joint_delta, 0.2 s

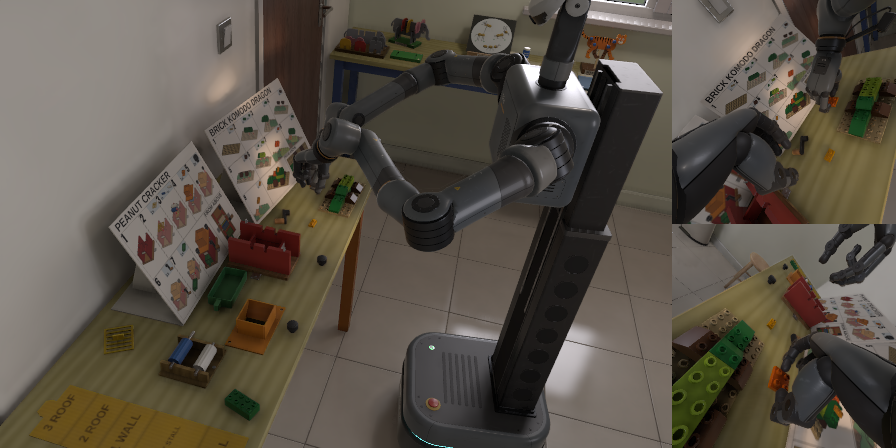R joints 47 64 -65 99 89 -35 -44, 600 -181 44, 23 -3 -97, 26 96 4, 14, tips 17 24 108, 26 66 110, 6 44 67, -13 42 59. L joints 58 52 -64 112 54 -57 34, 580 22 171, 1 1 -100, -75 66 0, 30, tips 17 -24 123, 26 -70 125, 6 -70 124, -13 -40 66. Torso joints 660. Camera 424 1286 977, 5 -81 -59, -99 -12 7

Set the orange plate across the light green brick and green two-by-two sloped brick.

R485528486557355537705486t501503499i500495497m500500500r500500500 L500500500500500500500501t500501500i500500500m500500500r500500500
